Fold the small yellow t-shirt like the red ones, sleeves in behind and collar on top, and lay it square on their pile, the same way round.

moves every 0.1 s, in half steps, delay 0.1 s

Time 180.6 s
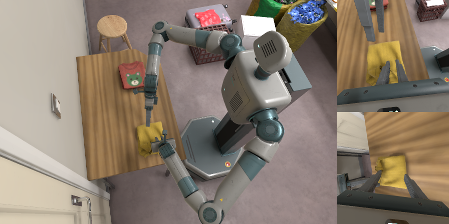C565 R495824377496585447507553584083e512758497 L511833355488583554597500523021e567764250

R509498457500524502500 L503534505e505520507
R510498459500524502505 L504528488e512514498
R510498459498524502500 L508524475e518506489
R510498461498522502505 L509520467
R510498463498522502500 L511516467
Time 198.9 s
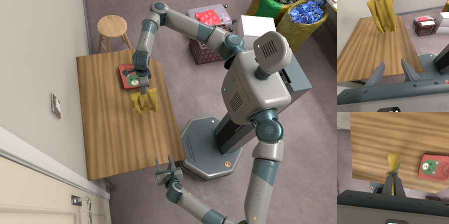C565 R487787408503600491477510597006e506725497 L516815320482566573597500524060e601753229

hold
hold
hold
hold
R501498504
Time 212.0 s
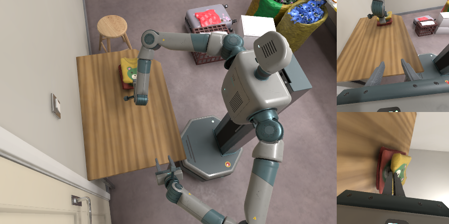C565 R470834457480554582487416553005e498746468 L516815320482566573597500524060e601753229

R507502479
R507502483
hold
hold
R502498498
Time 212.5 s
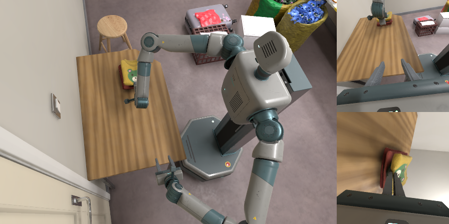C565 R471835453480554582487416553005e497747465 L516815320482566573597500524060e601753229

hold
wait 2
R502498502500498500500
R502500500500496500500
R502500500500494500500
R504500501500492500500
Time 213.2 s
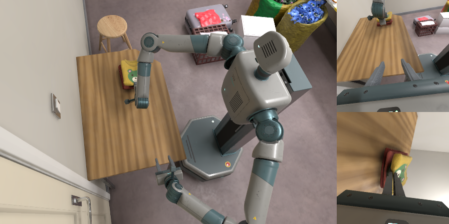C565 R471835452479554581487416553005e497747465 L516815320482566573597500524060e601753229

R504500501500490500500
R504500501500488500500
R502500498500488500500
R504500499500488500500
R502500498500490500500
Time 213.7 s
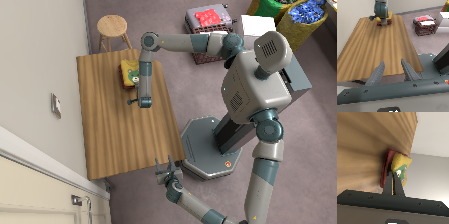C565 R472835452474554580483416552005e497747465 L516815320482566573597500524060e601753229

R504500499502490500500
R504500501502490500500
R502500500
R502500500500494500500
hold
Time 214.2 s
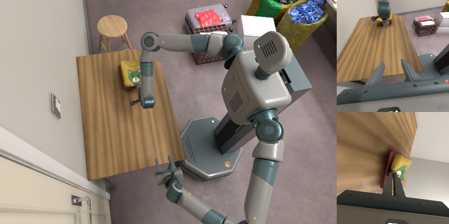C565 R472835451468554578480416550005e497746466 L516815320482566573597500524060e601753229

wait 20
R500498502
hold
R497500504
R495500503
R495502503
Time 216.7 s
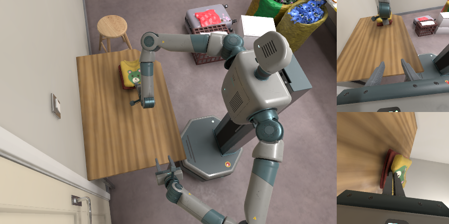C565 R471835451468554578479416550005e497746466 L516815320482566573597500524060e601753229

R495502503
R496500501
R496500501
hold
hold
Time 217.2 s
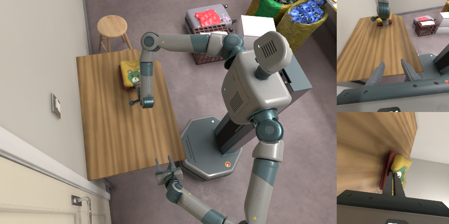C565 R470836452468554578479416550005e497746466 L516815320482566573597500524060e601753229

hold
hold
R502498502500500500510
R502496502500500500511
R502494502
R502494500500500500506
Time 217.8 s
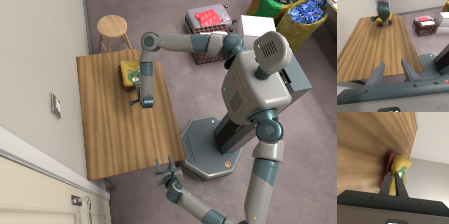C565 R470836452468554578479416550016e497746466 L516815320482566573597500524060e601753229

R502494500
R502494498
R503496494
R506496489500500500503
R506496485
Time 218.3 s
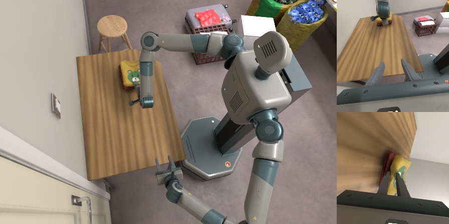C565 R470835451468554578479416550025e497746465 L516815320482566573597500524060e601753229

R507496481
R507494479
R508492475500500500504
R508488475
R508486475
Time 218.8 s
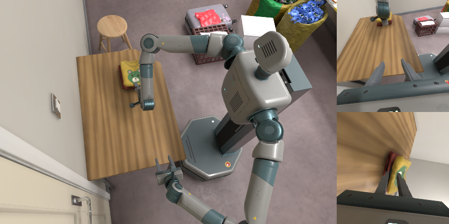C565 R471834447468554578479416549029e497746462 L516815320482566573597500524060e601753229

R508482477e494488475
R508480477500500502505e492480471
R507472479e492472474
R507466481500500500503e492466474
R504458484e493462483
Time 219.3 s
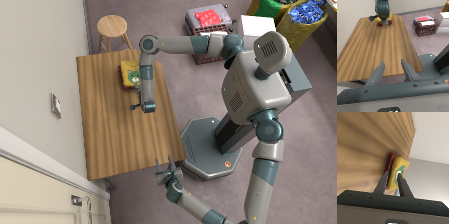C565 R473830442467554578479416549037e496744458 L516815320482566573597500524060e601753229

R504454486e491452476
R504450488e493454481
R505450491500500500503e493446479
R505454493
R503460494
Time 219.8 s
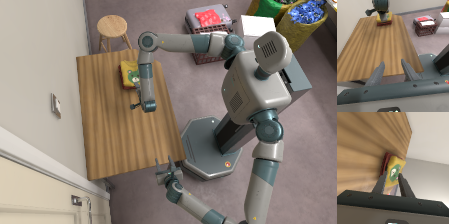C565 R473821439467554578479416549040e494735454 L516815320482566573597500524060e601753229

R503472496
R502484500
hold
hold
hold
R498496510493502503500
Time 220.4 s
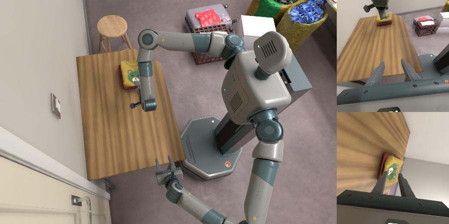C565 R474817438467554578479416549040e494730454 L516815320482566573597500524060e601753229

R497496518485502504500
R496494524479504507500
R497492530474504508500
R497492532472504508500
R497492534472504508500
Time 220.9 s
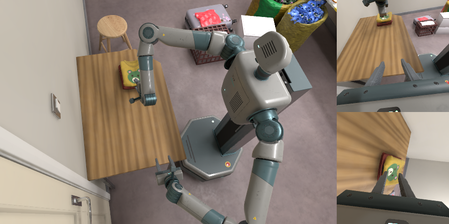C565 R473816441467561572483421559040e495727461 L516815320482566573597500524060e601753229

R495492536471506508500
R494492538468506509500
R496492542464508509500
R497494544462508508500
R497492546460508508500
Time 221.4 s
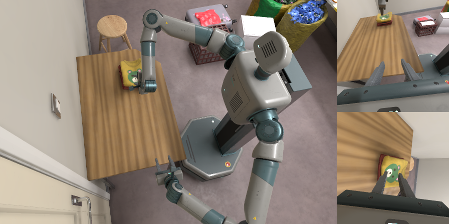C565 R472815449466573559490435575040e499723480 L516815320482566573597500524060e601753229

R497494546460508508500
R497494548458510508500e567492617
R496494550458512508500e575492619
R496494552456512508500
R498496554454512507500
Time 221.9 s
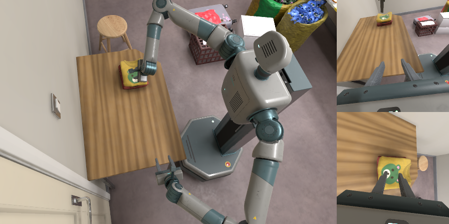C565 R470814458465585539498458591040e511721504 L516814320482566573597500524060e601753229

R500496555452512507500
R500494557451514505500
R500496557451514505500
R500496557451514503500
R501498557451514503500
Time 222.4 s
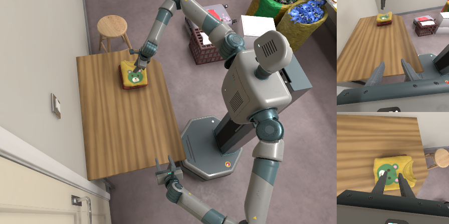C565 R470813469465593512508490599040e532723528 L516814320482566573597500524060e601753229

R502496555451514501500
R502496541464510501500
hold
R501496508
hold
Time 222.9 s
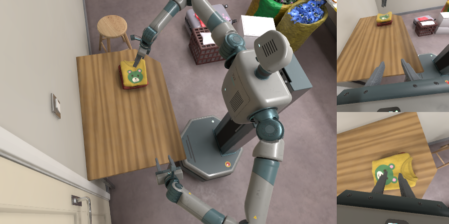C565 R470813477465593491515515598040e551726541 L516814320482566573597500524060e601753229

hold
R502498500
R505498509492504499497
R506498525478508497500
R510500544464512497500
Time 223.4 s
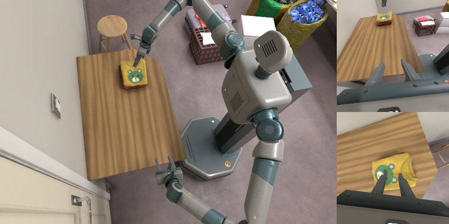C565 R470813478465593489516517597037e552726541 L516815320482566573597500524060e601753229

R514500557456514495500
R519502562452514495500
R521502562450514494500
R523504560451514493500
R521504560453514493500
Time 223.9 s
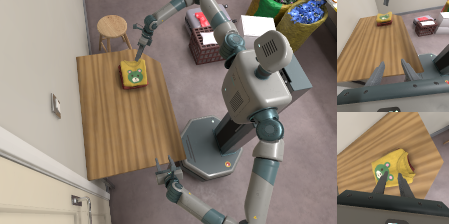C565 R473814489467588465526544586037e567728547 L516814320482566573597500524060e601753229

R522504558455512491500
R520504558455512491500
R516506555455510491500
R512506552457510489500
R509508548459510490500
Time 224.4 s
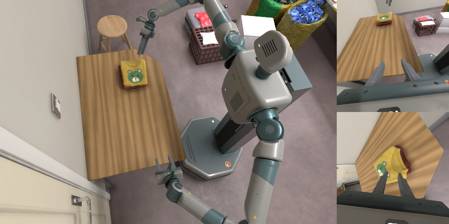C565 R477816501469575441537566566037e574729549 L516814320482566573597500524060e601753229

R507512546461508490500
R506516543463508490500
R504520541463506490500
R504522541465506489500
R502524539469506489500
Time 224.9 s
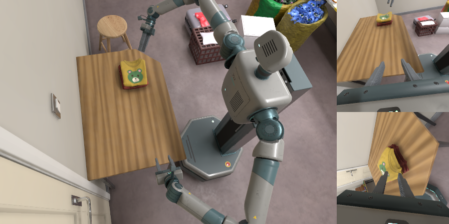C565 R478820510471559425545577544037e567730547 L516814320482566573597500524060e601753229

R501524535471504492500e430544467
R501524531473504492500
R500524528475502492500
R500522526477502492500
R501518518481502493500
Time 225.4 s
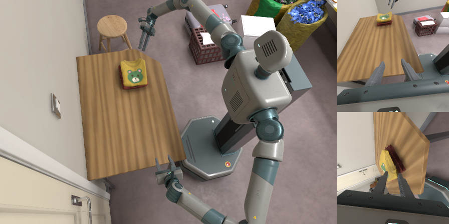C565 R478825517473546415552581527037e554739541 L516814320482566573597500524060e601753229

R502510510
hold
hold
hold
hold
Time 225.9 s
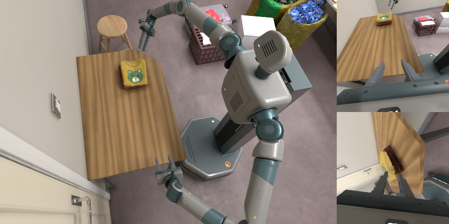C565 R478827519473540412554581521037e548747536 L516814320482566573597500524060e601753229

hold
hold
R503498496
R503496496
R503496496
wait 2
R501488496502500498500
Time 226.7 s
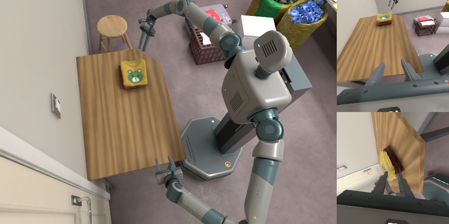C565 R478827519473540412554581521037e548747536 L516814320482566573597500524060e601753229

R499480494507502495503
R497472491509502493500
R498468490511502492500
R496466485511502492500
R497464481514504490505
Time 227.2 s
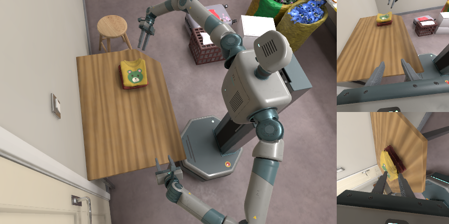C565 R477824518474546415558578524040e551741539 L516814320482566573597500524060e601753229

R495464477516504488500
R496464473516506486504
R495466469519506485500
R495472467521508483505
R494480461523508481500
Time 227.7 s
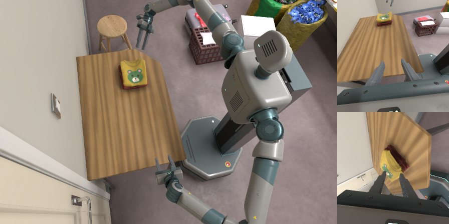C565 R476817513476557421566569530054e559732544 L516814320482566573597500524060e601753229

R493486454525510482507
R493492442529510480500
R492496430532512478507
R495498416536514477500
R494498406538518475507
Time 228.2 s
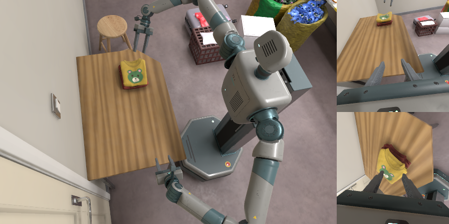C565 R474816502481574435577552537068e564729546 L516814320482566573597500524060e601753229

R495498398540520476500
R494500394540520476507
R494500394540520478500
R496502396539520480506
R496504404539520482500e397470444
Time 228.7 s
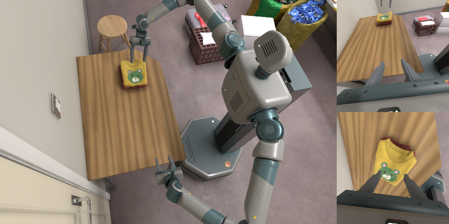C565 R473817482488591460588528538088e556727543 L516815320482566573597500524060e601753229

R497504415537520485504e396464438
R497504429532518487500
R497506443528516488503
R497512455524512489500
R497518463521510493500
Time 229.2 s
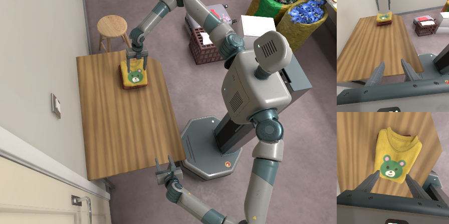C565 R472818466495598483595510531095e537721532 L516815320482566573597500524060e601753229

R499526469519510495500
R498530473517508494504
R497530479513508496500
R497530481511506496500
R498530488510506498500
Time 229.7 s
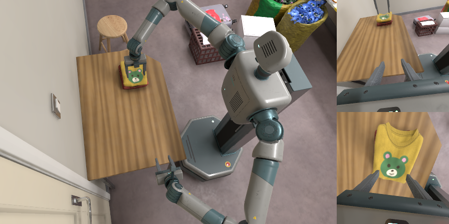C565 R471824461498600495597503526099e525720522 L516815320482566573597500524060e601753229

R500526490509504497500
R499518494e479516479
hold
R502502500
hold
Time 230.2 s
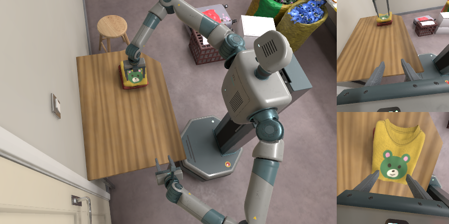C565 R471828459500600500597500524099e520722517 L516814320482566573597500524060e601753229

hold
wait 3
R502502500
R500508500502502500500
R500512502
R500514502
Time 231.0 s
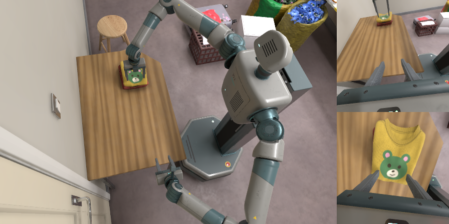C565 R471829459500600500597500524099e520722517 L516815320482566573597500524060e601753229

R502514502
R502514500
R502514500
R502514500
R502512500
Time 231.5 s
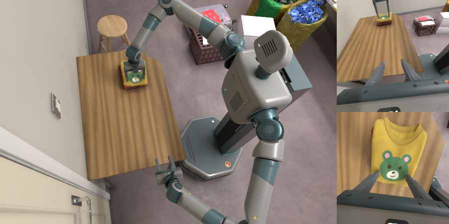C565 R470832459500600501597500523099e520724516 L516815320482566573597500524060e601753229

R502512500
R502512500
R502514500
R502514500
R502514500
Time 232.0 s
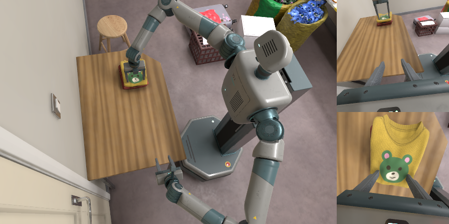C565 R470835459500600501597500523099e519725515 L516815320482566573597500524060e601753229

R502514500
R502514500
R502512500
R502498500
hold
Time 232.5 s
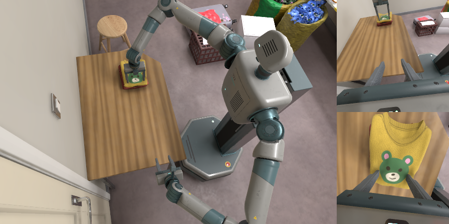C565 R470837459499600501597501523099e519726515 L516814320482566573597500524060e601753229

hold
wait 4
R502502500
R502504500
hold
hold
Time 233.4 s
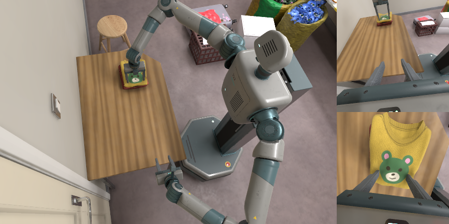C565 R470836459500600501597500523099e519726515 L516815320482566573597500524060e601753229

hold
R502504500
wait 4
R504496501
R504488501
R502476500
R502466500
R502458500
